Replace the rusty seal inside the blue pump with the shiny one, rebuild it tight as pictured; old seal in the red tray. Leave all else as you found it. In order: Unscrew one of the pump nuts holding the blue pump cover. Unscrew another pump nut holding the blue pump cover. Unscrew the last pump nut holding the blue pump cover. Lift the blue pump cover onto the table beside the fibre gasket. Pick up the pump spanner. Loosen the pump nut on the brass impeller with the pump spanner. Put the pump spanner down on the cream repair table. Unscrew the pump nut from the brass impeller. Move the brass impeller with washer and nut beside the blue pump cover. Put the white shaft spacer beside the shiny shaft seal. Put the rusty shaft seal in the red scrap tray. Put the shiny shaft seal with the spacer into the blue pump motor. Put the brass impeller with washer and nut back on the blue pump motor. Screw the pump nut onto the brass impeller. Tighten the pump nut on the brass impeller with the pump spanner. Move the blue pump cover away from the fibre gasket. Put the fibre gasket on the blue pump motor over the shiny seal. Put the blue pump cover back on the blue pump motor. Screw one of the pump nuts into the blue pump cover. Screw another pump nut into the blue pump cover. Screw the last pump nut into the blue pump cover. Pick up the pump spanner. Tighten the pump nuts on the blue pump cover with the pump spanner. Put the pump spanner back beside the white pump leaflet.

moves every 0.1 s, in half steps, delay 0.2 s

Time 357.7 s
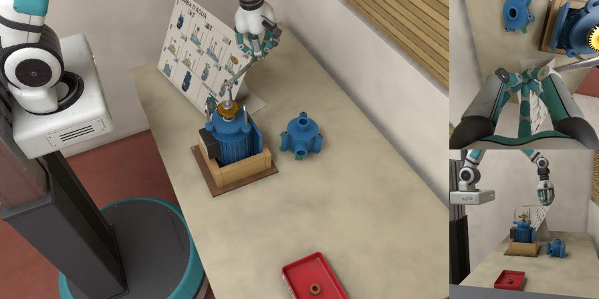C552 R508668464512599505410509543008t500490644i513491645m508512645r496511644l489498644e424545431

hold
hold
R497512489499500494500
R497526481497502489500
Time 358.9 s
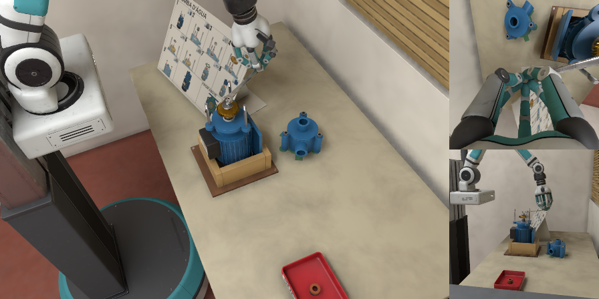C552 R508675461522597502412519543008t500490644i513491645m508512645r496511644l489498644e424545431

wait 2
R499502498
R497504497
R497504497
R499504498
R499502498
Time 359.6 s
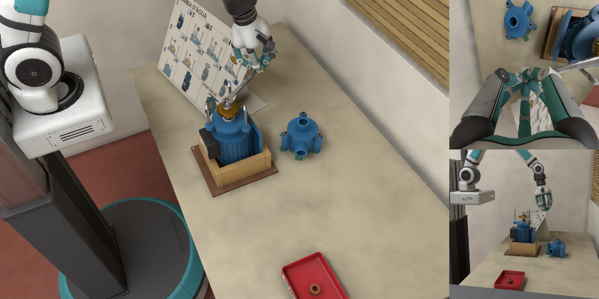C552 R507676461522597502412519543008t500490644i513491645m508512645r496511644l489498644e424545432

R497500497
R499500498
hold
R501498496
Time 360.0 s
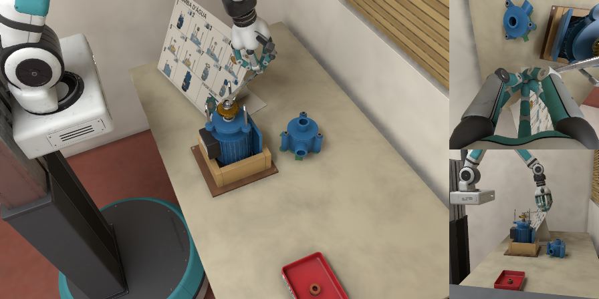C552 R507677461522597502412519543008t500490644i513491645m508512645r496511644l489498644e424546432

R501498496
R503498497
R503498497
R503498495501500502500
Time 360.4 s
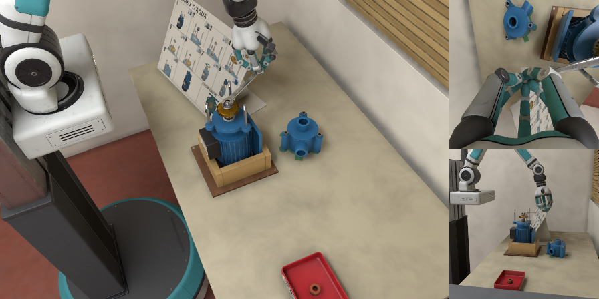C552 R508677461522597502412519543008t500490644i513491645m507512645r495511644l489498644e425546432

R503500497503500505500
R501502496503500505500
R499502498504500507500
R497504497504500509500
